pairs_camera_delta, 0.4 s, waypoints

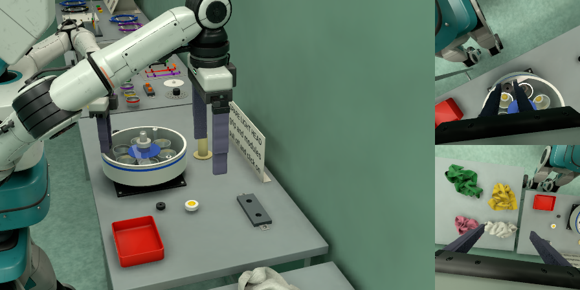R -15 7 972, 0 88 47, -27 -45 85, 128. L -332 1 1581, 0 88 47, 0 -47 88, 34. Camera 866, 0 -88 -47

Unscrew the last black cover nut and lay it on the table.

R: position x=+0 y=+0 z=+0 | L: position x=+0 y=+0 z=+0 rotation rx=+0.2 ry=+30.8 rz=+16.0 grip=-13
